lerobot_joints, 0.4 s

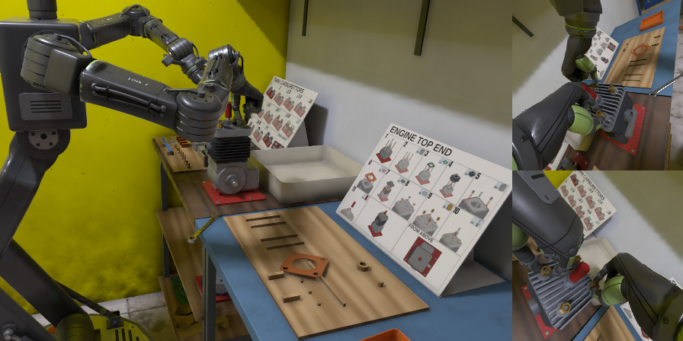R joints 72 31 -66 103 55 -72 37, 531 -33 240, 4 8 -100, 86 51 7, 1, tips 16 36 124, 16 59 125, 7 44 70, -10 40 62, -21 40 56. L joints 107 41 -111 118 66 -38 49, 459 40 242, 6 -13 -99, -71 69 -13, 0, tips 14 -36 124, 16 -59 125, 6 -44 70, -10 -41 62, -21 -39 56. Torso joints 471. Base. Camera 113 -1225 559, 34 87 -35, 94 -35 4
{"right_j1.pos": 71.5, "right_j2.pos": 31.0, "right_j3.pos": -66.2, "right_j4.pos": 103.3, "right_j5.pos": 55.0, "right_j6.pos": -71.6, "right_j7.pos": 37.5, "right_grip.pos": 1, "right_thumb_x.pos": 15.9, "right_thumb_y.pos": 36.1, "right_thumb_z.pos": 123.6, "right_index_x.pos": 15.7, "right_index_y.pos": 59.2, "right_index_z.pos": 124.9, "right_middle_x.pos": 6.5, "right_middle_y.pos": 44.2, "right_middle_z.pos": 70.5, "right_ring_x.pos": -9.7, "right_ring_y.pos": 39.9, "right_ring_z.pos": 61.8, "right_little_x.pos": -20.8, "right_little_y.pos": 39.8, "right_little_z.pos": 55.8, "left_j1.pos": 106.7, "left_j2.pos": 41.4, "left_j3.pos": -111.4, "left_j4.pos": 118.5, "left_j5.pos": 65.5, "left_j6.pos": -37.7, "left_j7.pos": 48.7, "left_grip.pos": 0, "left_thumb_x.pos": 14.1, "left_thumb_y.pos": -36.1, "left_thumb_z.pos": 123.6, "left_index_x.pos": 15.7, "left_index_y.pos": -59.1, "left_index_z.pos": 125.2, "left_middle_x.pos": 6.2, "left_middle_y.pos": -43.7, "left_middle_z.pos": 70.2, "left_ring_x.pos": -9.7, "left_ring_y.pos": -40.5, "left_ring_z.pos": 61.8, "left_little_x.pos": -20.7, "left_little_y.pos": -39.4, "left_little_z.pos": 55.7, "t1.pos": 471.3, "forward.pos": 0.0, "left.pos": 0.0, "turn_left.pos": 0.0}

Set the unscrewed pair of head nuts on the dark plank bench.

{"right_j1.pos": 72.1, "right_j2.pos": 31.0, "right_j3.pos": -63.8, "right_j4.pos": 91.4, "right_j5.pos": 81.0, "right_j6.pos": -65.8, "right_j7.pos": -5.3, "right_grip.pos": 0, "right_thumb_x.pos": 16.2, "right_thumb_y.pos": 45.5, "right_thumb_z.pos": 120.0, "right_index_x.pos": 17.5, "right_index_y.pos": 46.8, "right_index_z.pos": 120.6, "right_middle_x.pos": 6.6, "right_middle_y.pos": 44.3, "right_middle_z.pos": 65.7, "right_ring_x.pos": -9.7, "right_ring_y.pos": 40.8, "right_ring_z.pos": 57.3, "right_little_x.pos": -21.1, "right_little_y.pos": 40.6, "right_little_z.pos": 52.6, "left_j1.pos": 105.1, "left_j2.pos": 32.5, "left_j3.pos": -106.6, "left_j4.pos": 122.3, "left_j5.pos": 53.6, "left_j6.pos": -67.6, "left_j7.pos": 89.9, "left_grip.pos": 0, "left_thumb_x.pos": 17.1, "left_thumb_y.pos": -45.9, "left_thumb_z.pos": 120.6, "left_index_x.pos": 17.5, "left_index_y.pos": -45.9, "left_index_z.pos": 120.6, "left_middle_x.pos": 6.3, "left_middle_y.pos": -43.7, "left_middle_z.pos": 65.4, "left_ring_x.pos": -9.6, "left_ring_y.pos": -41.4, "left_ring_z.pos": 57.3, "left_little_x.pos": -21.0, "left_little_y.pos": -40.2, "left_little_z.pos": 52.5, "t1.pos": 472.0, "forward.pos": 0.0, "left.pos": 0.1, "turn_left.pos": 0.0}
